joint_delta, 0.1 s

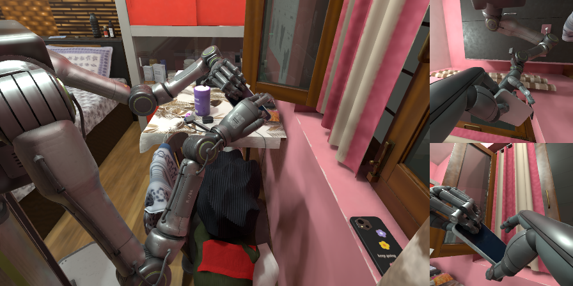R joints 4 19 136 -5 -40 51, 617 -297 1064, 88 29 -38, 47 -39 79, 103, tips 18 -3 148, 28 119 150, 7 117 149, -12 49 77, -25 46 70. L joints 59 -11 66 88 -95 -111, 616 -221 1101, 9 -88 -46, 85 31 -43, 3, tips 20 -43 147, 23 -65 150, 6 -62 149, -14 -60 143, -33 -60 130. Torso joints 718. Camera 72 -736 1400, 55 63 -55, 75 -66 0

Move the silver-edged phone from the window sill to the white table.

R500500500500500500496t500500500i501497500m500497500r500499502l500500501 L500500501501500499497t499467485i501522490m500510494r500501499l500500500
